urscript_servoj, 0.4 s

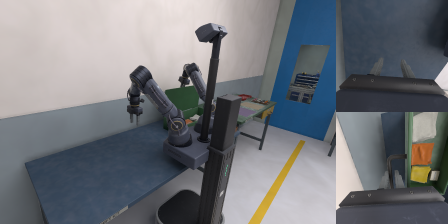R joints -23 44 -81 66 40 78 44, 551 -420 1146, 22 0 -97, -97 0 -22, 15. L joints 48 23 53 114 -44 62 -52, 393 269 1012, 0 0 -100, -98 -17 0, 50. Torso joints 570. Base. Camera -594 960 1523, 65 -68 -33, -71 -70 6
servoj([-0.3936, 0.7701, -1.4095, 1.1471, 0.6916, 1.3595, 0.7624]) # right
rq_move(221) # right
servoj([0.8368, 0.3960, 0.9305, 1.9827, -0.7680, 1.0852, -0.9077]) # left
rq_move(140) # left
set_torso([0.570])
set_base([0.000, 0.000, 0.0000])

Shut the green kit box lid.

servoj([-0.5906, 0.6286, -1.5126, 1.4227, 0.6419, 1.1917, 0.6663]) # right
set_base([0.000, 0.000, -0.0001])
